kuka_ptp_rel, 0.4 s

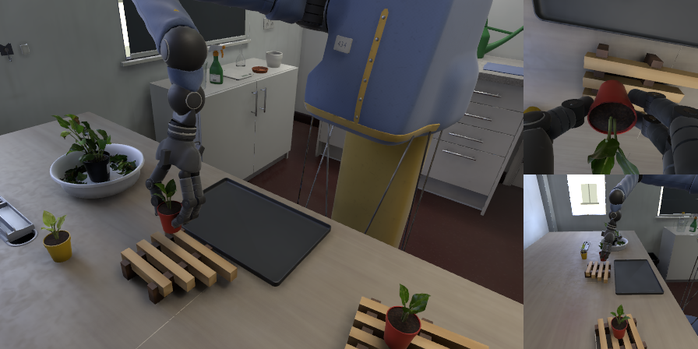R joints 103 25 -113 111 -63 -12 67, 760 -21 133, 28 9 -96, -29 96 0, 43, tips 0 -33 177, 15 32 178, -15 33 178. Torso joints 669. Camera 1048 593 626, -58 -63 -51, -75 66 4

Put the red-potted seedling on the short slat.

PTP_REL {A1 -2.02, A2 -2.71, A3 -0.44, A4 -5.10, A5 2.02, A6 -0.09, A7 -3.67}
GRIP(27.9)
